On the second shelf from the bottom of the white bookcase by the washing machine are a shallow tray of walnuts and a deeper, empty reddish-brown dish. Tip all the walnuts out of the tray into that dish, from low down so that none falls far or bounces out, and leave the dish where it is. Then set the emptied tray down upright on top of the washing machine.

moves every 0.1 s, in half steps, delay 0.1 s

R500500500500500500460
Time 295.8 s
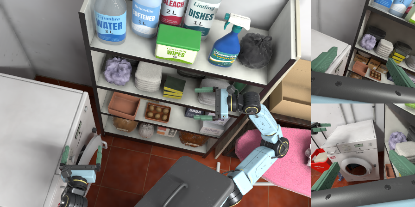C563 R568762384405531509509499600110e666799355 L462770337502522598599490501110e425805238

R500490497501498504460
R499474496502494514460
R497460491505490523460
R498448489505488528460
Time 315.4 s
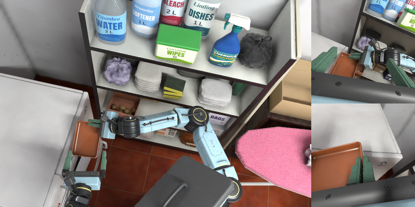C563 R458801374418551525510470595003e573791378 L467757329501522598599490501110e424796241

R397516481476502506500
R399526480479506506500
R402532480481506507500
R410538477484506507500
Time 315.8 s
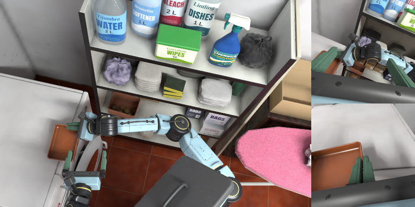C563 R435805369416552517513489599003e554793366 L467757329501522598599490501110e424796241

R423542479487508507500
R451544486493506504500
R478544494497502503500
R494534500
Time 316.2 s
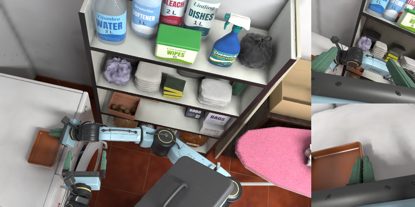C563 R419814364415550516518499598003e539796351 L467757329502522598599490501110e424796241

R500524500
R501516501
R501514501
R500508500
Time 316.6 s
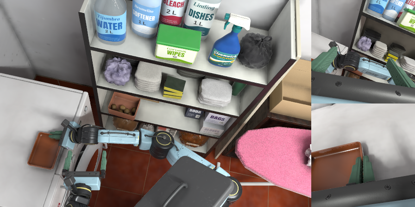C563 R418820365415550516518500598003e539799351 L467757329502522598599490501110e424796240

hold
hold
R500504500499502499520
R500502500
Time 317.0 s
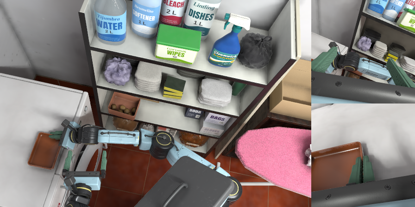C563 R418820365415550516518500598003e539799350 L467757329502522598599490501110e424796240

R500502500500500500500
R503498500
R513484499
R523464495
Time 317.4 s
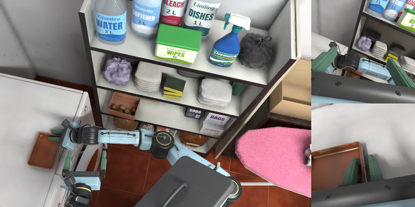C563 R419819364415550516518500598023e540799352 L467757329502522598599490501110e424796240

R536446494
R544434491500500500536
R550428492
R550428492500500500540
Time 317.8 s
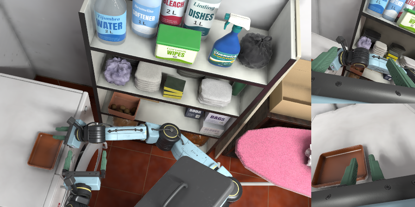C563 R427807363415550516519500598033e545796359 L467757329502522598599490501110e424796240

R541440491500500500539
R530456494
R516478496
hold
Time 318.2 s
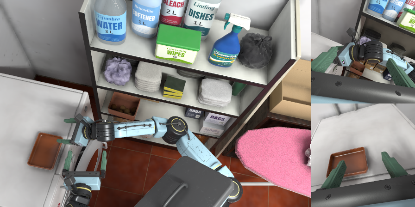C563 R435795361415549516519500598079e552791365 L467757329502522598599490501110e424796240

hold
hold
hold
hold
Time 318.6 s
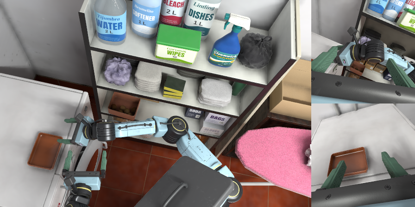C563 R435795361415550516519500598079e552790365 L467757329502522598599490501110e424796240

hold
hold
hold
hold
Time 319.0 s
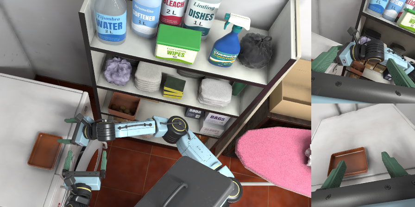C563 R435795361415550516519500598079e552790365 L467757329502522598599490501110e424796240

done
